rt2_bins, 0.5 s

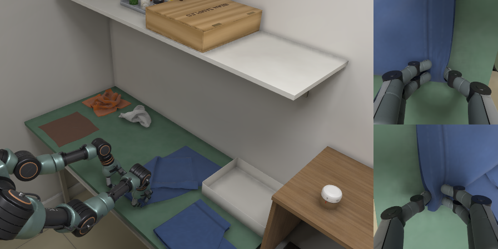R 638 -98 22, 19 20 -96, 98 -1 20, 16, tips 0 -16 146, 12 16 146, -12 17 147. L 639 53 22, 19 -21 -96, -98 0 -19, 15, tips 0 17 146, 12 -15 147, -12 -15 147. Base. Camera -105 -941 1243, 63 51 -58, 65 -76 4

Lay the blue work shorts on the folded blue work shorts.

0 132 128 128 128 125 128 255 128 129 128 128 124 128 128 124 128 132 128 127 129 126 128 255 128 124 127 128 133 127 128 132 127 128 128 128
